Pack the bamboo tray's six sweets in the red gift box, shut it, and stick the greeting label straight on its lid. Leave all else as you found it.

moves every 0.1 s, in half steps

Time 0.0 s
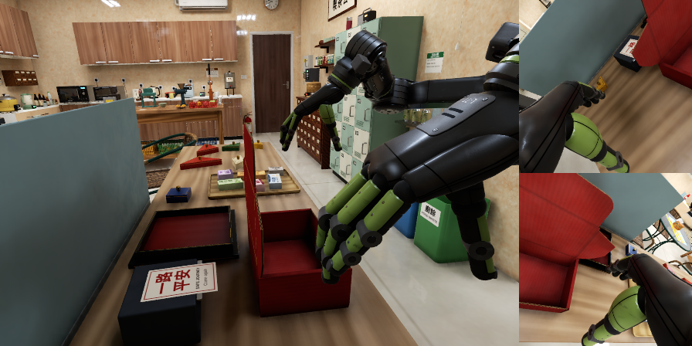C518 R531542411500600500402500520096t515488623i521606624m504606625r487607622l472604602e597520466 L532540299500600500598500481096t515512623i521394624m504394625r487393622l472396602e601539256

R503498502 L503498502
hold
Li501500500r500511501l500502501
L502496501i502500500m501500500r500542494l502524507
Li502500500m502500500r502563467l506554496
Lr503549448l507560468
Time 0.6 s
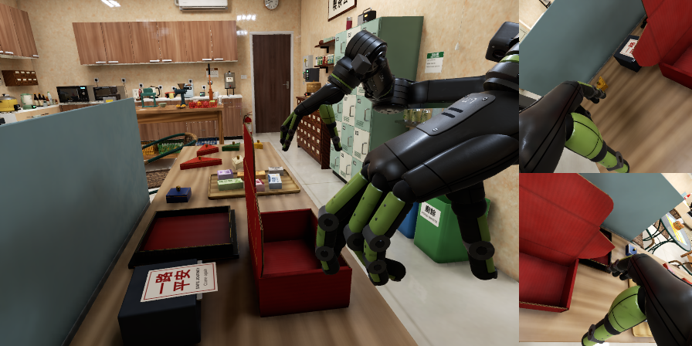C518 R532542412500600500402500520096t515488623i521606624m504606625r487607622l472604602e597520466 L532540299500600500598500481096t515512623i523395624m505394625r489452600l476440605e601539256

Ll505536455
Ll501509466
Ll500499485
R502498501 Lr500499495
Ll500500497
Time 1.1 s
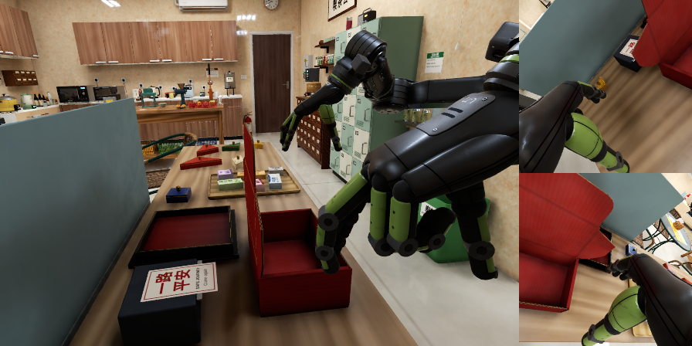C518 R531542412500600500402500520096t515488623i521606624m504606625r487607622l472604602e597520466 L532540299500600500598500481096t515512623i523394624m506394625r490460568l479461561e601539256

Ri501500500r500489501l500498501 Lr500500498
Ri502500500m501500500r500458494l502476507 Lr500500499
Rm502500500r502437467l506446496
Rm502500500r503451448l507440467
Ri501500500l505464455
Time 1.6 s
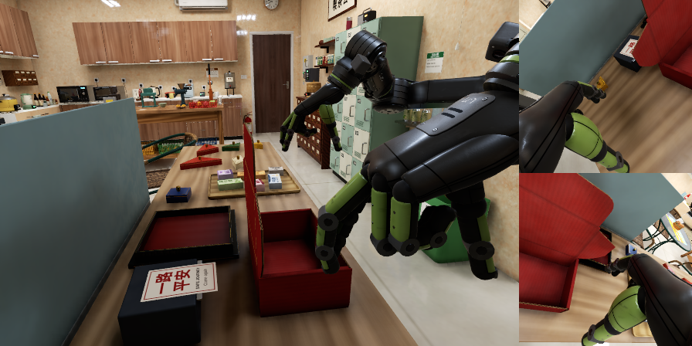C518 R531542411500600500402500520096t515488623i523606624m506606625r490540579l478540584e597520466 L532540300500600500598500481096t515512623i523394624m506394625r490460566l478461559e601539256

Rl501491466
Rl500501485
Rt500501500i500499500m500499500r500501495
R508500514t500512501i500485501m500488500
R516502533i500485501
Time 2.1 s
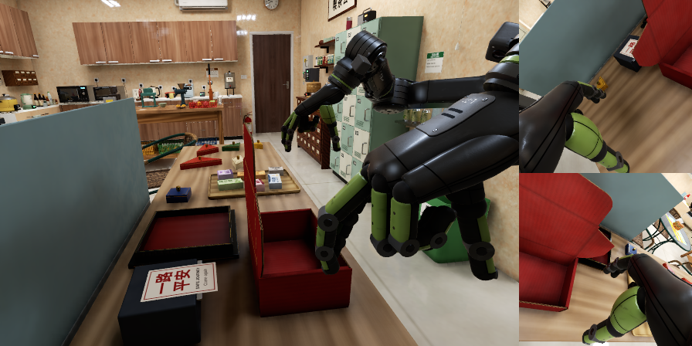C518 R532543413500600500402500520087t515495624i524595626m506599625r490540567l479539560e598520467 L532540299500600500598500481096t515512623i523394624m506394625r490460566l478461559e601539256

R523504558500502500500t500514501i500488500m500488500
R532506580t500505500m500495500
R538508593499504502500t500506500i500497500m500495500
R540510596t500501500i500499500m500499500
R539510598498502499500t500511500i500495500m500495500r500500499l500501498
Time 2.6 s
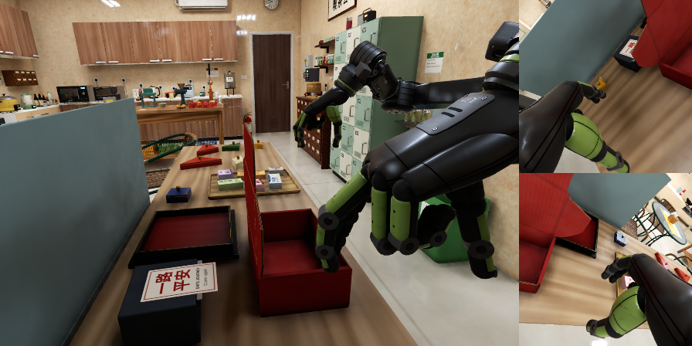C518 R541545435499600500402499522068t515505624i524587625m506590625r490540566l479539560e611523483 L532540300500600500598500481096t515512623i523394624m506394625r490460566l478461559e601539256

R539508598498504499500t500501500i500499500m500499500r500501500l500501499
R539510598t500511499i500495500m500494499r500500499l500500499
R539510598500502500500t500497500i500502500m500499500r500500501l500500501
R539510598500502500500
R539510598500504500500
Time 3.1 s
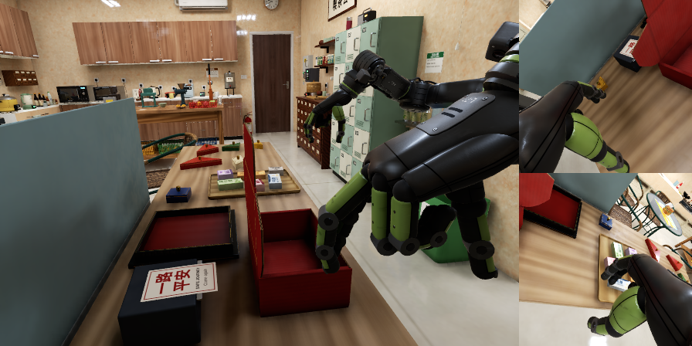C518 R551548462500600500403500525063t515508625i524586625m506587625r490540566l478539560e632524497 L532540300500600500598500481096t515512623i523394624m506394625r490460566l478461559e601539256

R540510596500504500500
R539508595500504500500
R538508597
R539510598500504500500
R539510595
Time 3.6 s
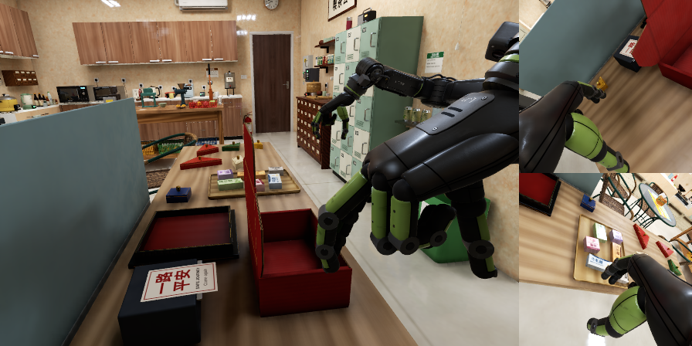C518 R561552488500600500404500528064t515507625i524587625m506587625r490540567l478539560e653522504 L532540300500600500598500481096t515512623i523394624m506394625r490460566l478461559e601539256

R538510593500504500500
R533506578
R524504557
R514502532
R506500513
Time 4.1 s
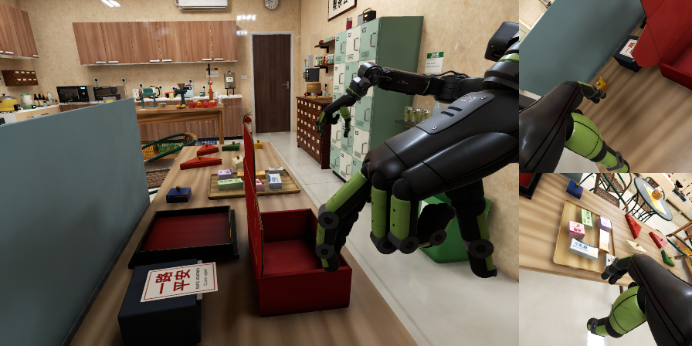C518 R567553503500600500404500529064t515507625i524587625m506587625r490540567l478539560e665519505 L532540300500600500598500481096t515512623i523394624m506394625r490460566l478461559e601539256

hold
hold
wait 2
R502496497
R502494497
R504494498
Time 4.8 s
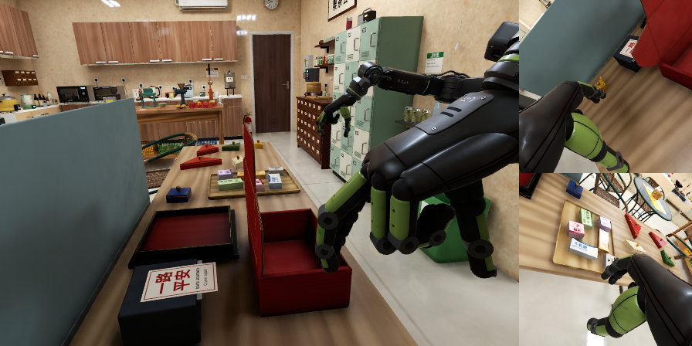C518 R567553503500600500404500529064t515507625i524587625m506587625r490540567l478539560e665519505 L532540300500600500598500481096t515512623i523394624m506394625r490460566l478461559e601539256

hold
hold
hold
B501497504
B505488513
B511475526
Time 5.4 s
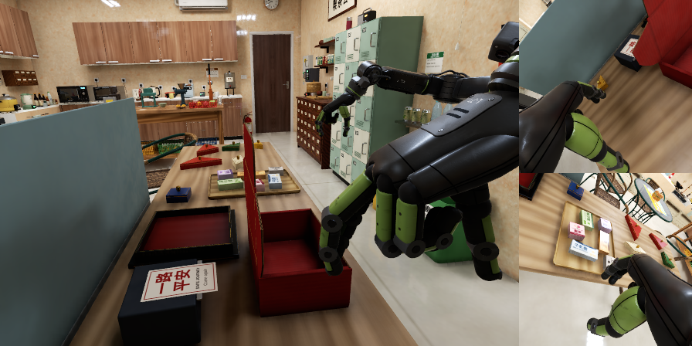C518 R565552503500600500404500528064t515507625i524587625m506587625r490540567l478539560e662519507 L533540299500600500599500483096t515512623i523394624m506394625r490460566l478461559e602539257

B516463539
B520454549
B524448556
B526444561
B527443563
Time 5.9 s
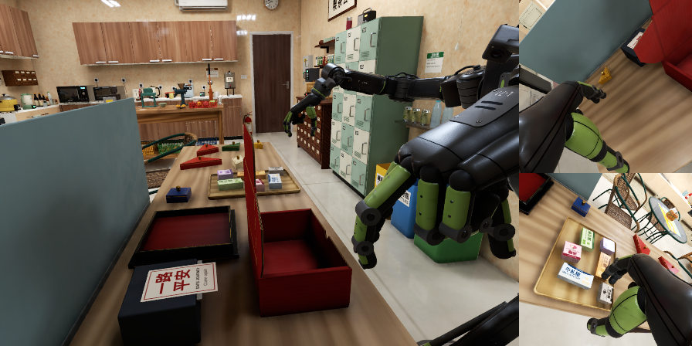C518 R535553510500600500400500510064t515507625i524587625m506587625r490540567l478539560e630519530 L541540303500600499600500501096t515512623i523394624m506394625r490460566l478461559e617539273

B526445561
B524449555
B520456547
B515465538
B510476526
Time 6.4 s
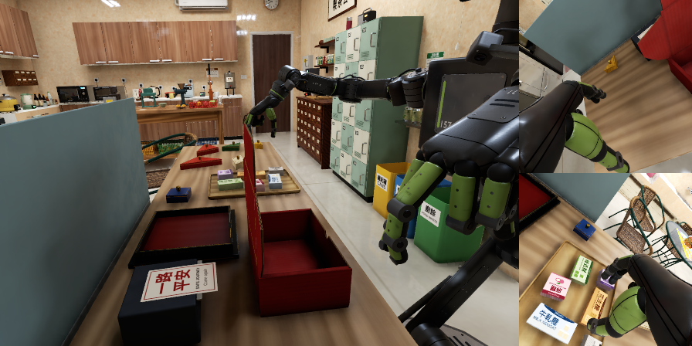C518 R502554509501600500401501490064t515507625i524587625m506587625r490540567l478539560e591519548 L548540308500600499598500520096t515512623i523394624m506394625r490460566l478461559e629539293

B505489513
hold
hold
hold
hold
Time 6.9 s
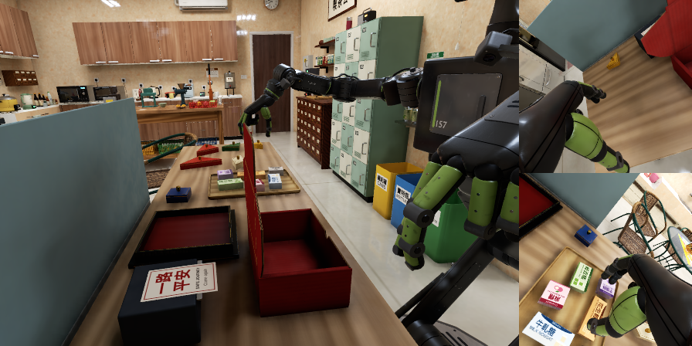C518 R499552507500600500401500488064t515507625i524587625m506587625r490540567l478539560e587519549 L550540307500600500597500523096t515512623i523394624m506394625r490460566l478461559e630539295

hold
hold
hold
hold
R517514499500502500500t500502500i500498500m500498500 L496506500501504505500t500498501i500503501m500502500
